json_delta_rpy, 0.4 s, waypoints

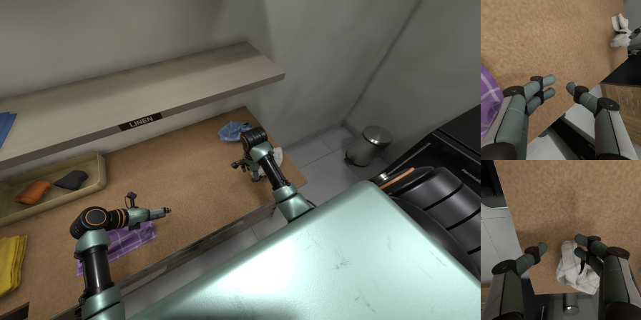R 451 -260 902, 2 0 -100, 100 -1 2, 42, tips 0 -30 145, 12 29 147, -12 29 147. L 460 113 901, 11 -63 -77, -37 -74 55, 16, tips 0 17 145, 12 -16 146, -12 -16 147. Base. Head -28 55. Camera 117 -34 1586, 50 -27 -82, -47 -88 0

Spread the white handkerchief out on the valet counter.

{"right": {"position": {"x": 5.0, "y": -11.8, "z": -3.5}, "rotation": {"roll": -0.3, "pitch": 0.3, "yaw": -16.6}, "thumb": {"thumb_x": 0.0, "thumb_y": 0.1, "thumb_z": 0.0}, "index": {"index_x": 0.0, "index_y": 0.1, "index_z": -0.1}, "middle": {"middle_x": 0.0, "middle_y": 0.1, "middle_z": -0.1}}, "left": {"position": {"x": -0.2, "y": 0.8, "z": 0.0}, "rotation": {"roll": -0.1, "pitch": 0.1, "yaw": 0.1}, "grip": 0.13, "thumb": {"thumb_x": 0.0, "thumb_y": 0.5, "thumb_z": 0.1}, "index": {"index_x": 0.0, "index_y": -0.3, "index_z": 0.1}, "middle": {"middle_x": 0.0, "middle_y": -0.3, "middle_z": -0.3}}, "base": {"forward": 0.1, "left": 0.7, "turn_left": 0.0}, "head": {"pan": 0.1, "tilt": -0.1}}
